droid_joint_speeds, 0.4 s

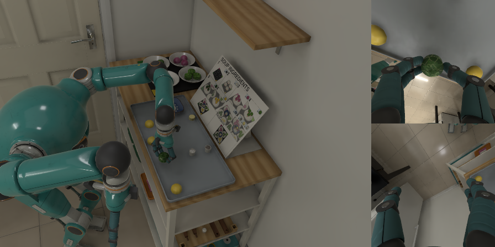R joints 7 141 37 64 -49 110 100, 469 -407 312, 0 0 -100, 0 100 0, 126, tips 0 -75 146, 12 74 147, -12 74 147. L joints 125 45 -76 94 -79 92 40, 498 15 63, 1 0 -100, 79 -61 0, 37, tips 0 27 145, 12 -27 146, -12 -28 146. Torso joints 353. Base. Camera 642 -784 1039, -6 72 -69, 99 15 7

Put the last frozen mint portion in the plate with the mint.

[0.00, 0.00, 0.00, 0.00, 0.00, 0.00, 0.00, 0.00, 0.000, 0.000, 0.000, 0.000, 0.000, 0.000, 0.000, 0.000, 0.000, 0.01, 0.59, 0.12, 0.47, 0.19, 0.11, 0.49, 0.82, 0.000, 0.000, 0.000, 0.000, 0.000, 0.000, 0.000, 0.003, 0.000, 0.000, 0.000, 0.000, 0.000]
